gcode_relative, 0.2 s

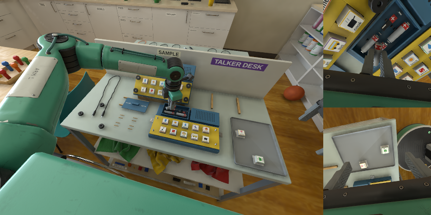R 440 -373 211, -1 0 -100, -100 0 1, 110. L 560 85 71, 0 0 -100, -83 -56 0, 13. Base. Camera 130 19 565, 63 17 -76, 26 -97 0

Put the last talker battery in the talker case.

T1 G91 G1 X0.0 Y-0.1 Z-0.5
T2 G91 G1 X8.3 Y-26.2 Z0.5 A0.3 B-0.2 C-15.2 S8.3
